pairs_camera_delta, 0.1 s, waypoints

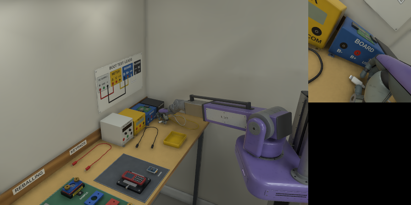R 49 134 1740, -15 85 51, -63 -48 61, 5, tips 17 31 104, 18 66 105, 6 37 86, -9 31 78, -18 32 70. Base. Camera 845, 0 -91 -41

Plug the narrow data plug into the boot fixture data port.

position x=+0 y=+3 z=+1 rotation rx=+0.6 ry=-0.1 rz=+0.5 grip=-2 thumb thumb_x=+0 thumb_y=+3 thumb_z=+0 index index_x=+0 index_y=-1 index_z=+0 middle middle_x=+0 middle_y=+0 middle_z=+1 ring ring_x=+0 ring_y=+0 ring_z=-1 little little_x=+0 little_y=+0 little_z=+1 | base forward=+0 left=+0 turn_left=+0.0
